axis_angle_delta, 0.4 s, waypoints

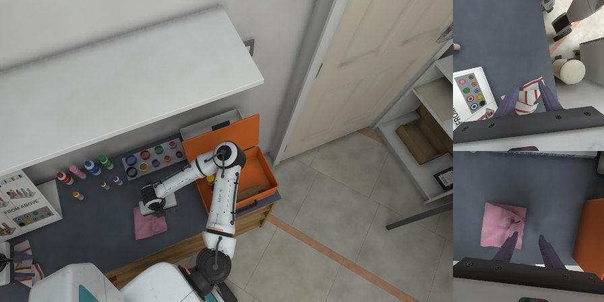R 354 -219 57, 0 0 -100, -40 -92 0, 56. L 493 271 132, 0 0 -100, -92 40 0, 53. Base. Camera -13 -242 1281, 31 -26 -91, -65 -76 -1

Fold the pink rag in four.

right position: -0.3 1.8 -0.4; rotation: 0.93 -0.37 -0.03 0.4
left position: 0.0 0.1 0.0; rotation: -0.18 -0.98 -0.09 0.7
base: 0.0 0.0 0.0
